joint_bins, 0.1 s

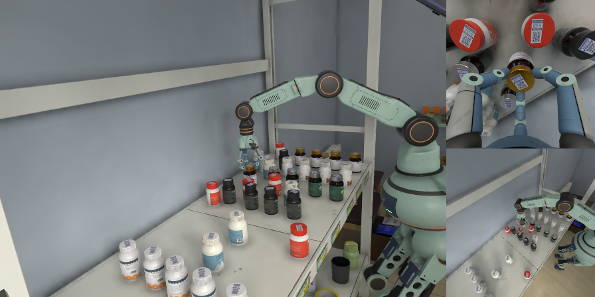R joints 7 47 57 1 69 4, 633 -81 128, -1 0 -100, 98 -21 -1, 41, tips 0 -29 146, 25 15 146, -25 14 145. Torso joints 291. Base. Camera 588 1271 601, 11 -96 -27, -99 -9 -8

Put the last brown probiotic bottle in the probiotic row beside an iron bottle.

129 125 124 128 134 124 48 128 128 128 128 128 128 128 128 128 128 128 128 128
